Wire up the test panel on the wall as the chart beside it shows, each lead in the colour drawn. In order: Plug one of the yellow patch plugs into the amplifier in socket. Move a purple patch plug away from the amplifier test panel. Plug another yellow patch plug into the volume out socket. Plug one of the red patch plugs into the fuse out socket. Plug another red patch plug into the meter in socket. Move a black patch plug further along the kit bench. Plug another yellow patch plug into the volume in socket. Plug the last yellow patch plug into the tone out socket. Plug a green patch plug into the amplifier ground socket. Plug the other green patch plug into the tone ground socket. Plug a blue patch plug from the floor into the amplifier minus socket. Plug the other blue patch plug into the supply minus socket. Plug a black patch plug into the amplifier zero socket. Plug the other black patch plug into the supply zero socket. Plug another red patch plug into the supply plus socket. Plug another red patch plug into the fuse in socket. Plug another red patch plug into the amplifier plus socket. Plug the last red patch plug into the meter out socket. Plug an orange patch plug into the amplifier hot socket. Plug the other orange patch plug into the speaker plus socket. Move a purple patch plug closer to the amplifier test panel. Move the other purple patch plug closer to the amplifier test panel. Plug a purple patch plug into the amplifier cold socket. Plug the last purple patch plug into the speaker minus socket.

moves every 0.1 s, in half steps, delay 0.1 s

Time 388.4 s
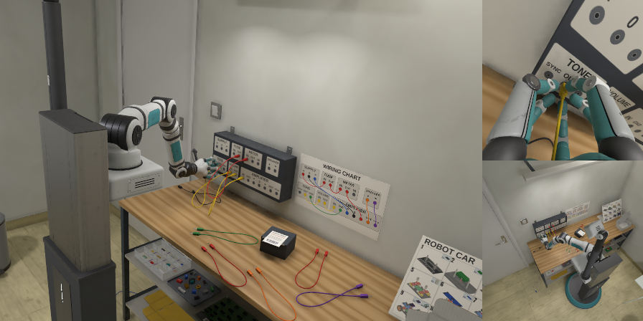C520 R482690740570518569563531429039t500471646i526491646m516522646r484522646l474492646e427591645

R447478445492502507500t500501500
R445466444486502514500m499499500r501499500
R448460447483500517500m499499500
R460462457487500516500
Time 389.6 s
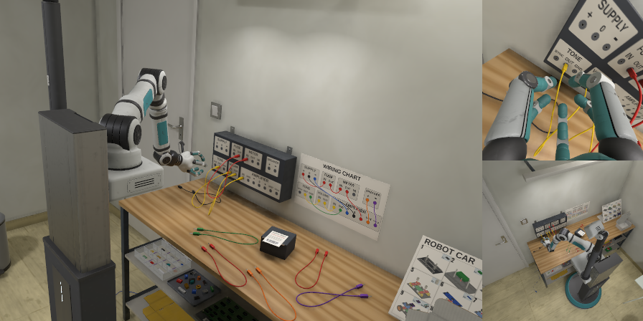C520 R465681723565537566559529425043t500471646i529490646m517524646r483524647l472491647e420564640

R509494462498478501500
R509494450496470501500
R508496441495464504500
R506498438495462504500
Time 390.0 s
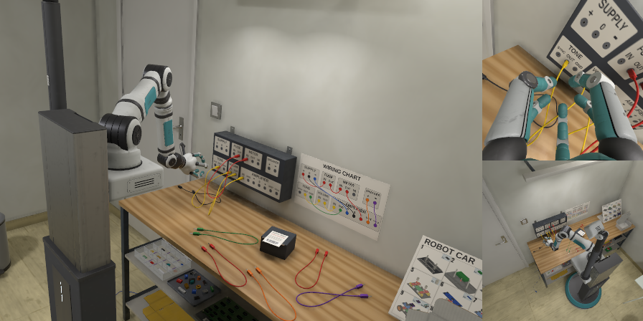C520 R466681714551540576572527437043t500471646i529490646m517524646r483524647l472491647e429558636

R508500437495460504500
R509500439493460505500
R509500439493460503500
R508502441494460502500
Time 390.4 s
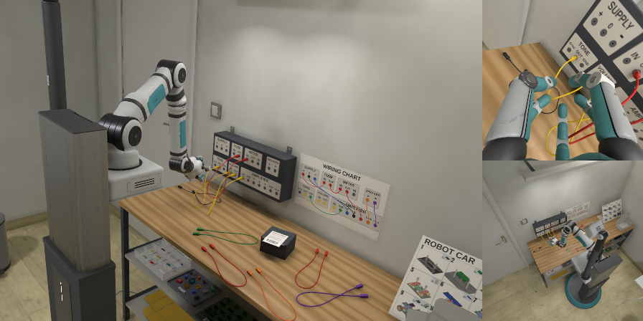C520 R467681701526545585587527459043t500471646i529490646m517524646r483524647l472491647e445553628

R510504443494460502500
R513504444494458502500
R516504445494458500500
R518506446494460500500
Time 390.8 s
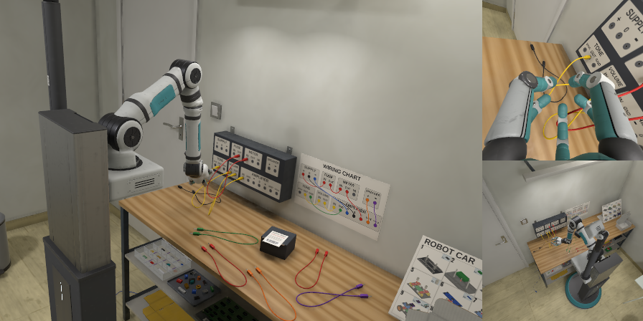C520 R469683689498549587595527487043t500471646i529490646m517524646r483524647l472491647e459552617

R519508448496458500500
R519508448495458498500
R521510447493458498500
R523512448492456497500
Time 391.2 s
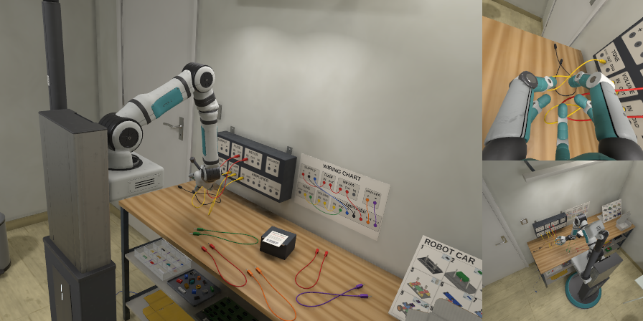C520 R472685678473553580595526516043t500471646i529490646m517524646r483524647l472491647e470553608

R525516448494452496500
R526518445494450496500
R532524443493446494500
R534526442493442492500
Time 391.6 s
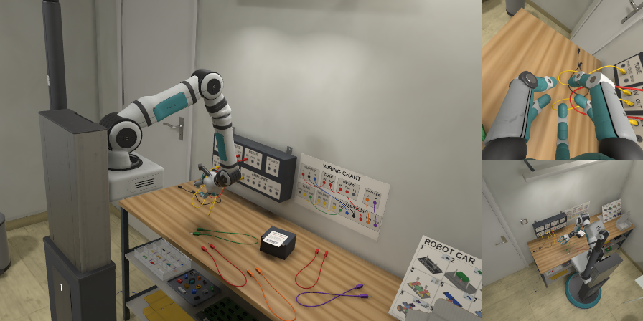C520 R477689665448558563584524548043t500471646i529490646m517524646r483524647l472491647e478560603

R538530441495442491500
R540534442495440491500
R543538443494440489500
R542540448494440489500
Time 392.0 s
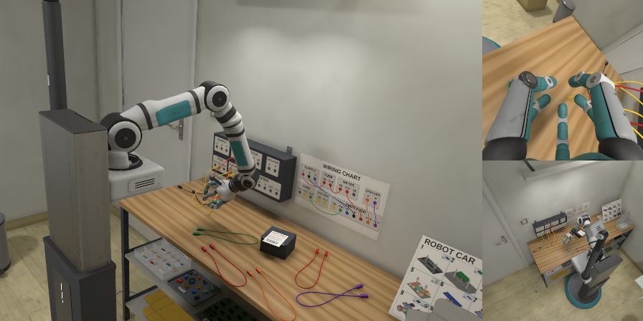C520 R486697651430564532557523579043t500471646i529490646m517524646r483524647l472491647e483572602

R538538458496448491500
R531536469497460493500
R520528480498474494500
R508520488499486498500
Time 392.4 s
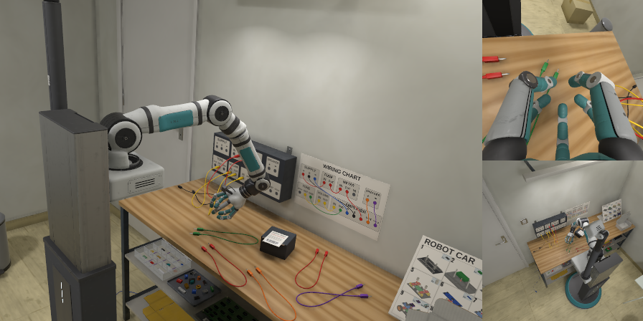C520 R494705642428569505528523593043t500471646i529490646m517524646r483524647l472491647e485584604

R502510495499494498500
R499502498
hold
hold
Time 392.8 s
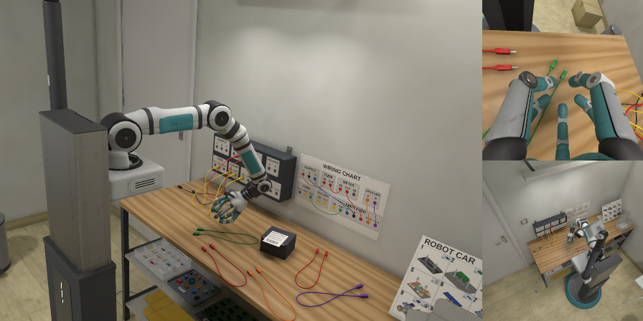C520 R495707641428569502524523594043t500471646i529490646m517524646r483524647l472491647e485585605

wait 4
R498500501
hold
R499498498
hold
